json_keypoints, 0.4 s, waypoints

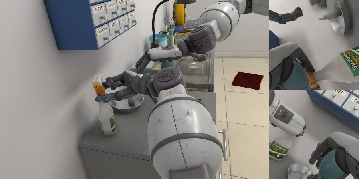R 759 -126 119, 49 11 -87, 83 25 50, 27, tips 22 35 154, 34 82 154, 9 82 154. L 867 53 148, 91 35 -21, -37 92 -10, 26, tips 22 -26 153, 22 -90 154, 8 -55 79. Camera 529 572 468, 34 -81 -47, -94 -33 -11
{"right": {"points": [700.3, -139.4, 222.9, 739.5, -132.3, 107.3, 778.2, -120.5, 130.5], "thumb": [21.6, 34.6, 153.6], "index": [33.7, 81.6, 154.3], "middle": [9.1, 81.6, 154.5]}, "left": {"points": [756.9, 11.5, 173.6, 857.9, 74.5, 146.2, 875.1, 32.0, 150.7], "thumb": [22.4, -26.1, 152.9], "index": [22.3, -89.6, 154.3], "middle": [8.5, -55.5, 79.0]}}

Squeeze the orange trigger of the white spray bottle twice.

{"right": {"points": [700.0, -139.5, 223.1, 739.1, -132.4, 107.4, 778.0, -120.6, 130.8], "thumb": [22.1, 34.9, 153.8], "middle": [9.1, 82.3, 154.5]}, "left": {"points": [755.7, 12.2, 174.6, 859.2, 69.3, 147.9, 871.5, 38.7, 151.1], "thumb": [22.5, -28.1, 152.9], "index": [22.3, -87.6, 154.3], "middle": [8.5, -55.6, 79.0]}}
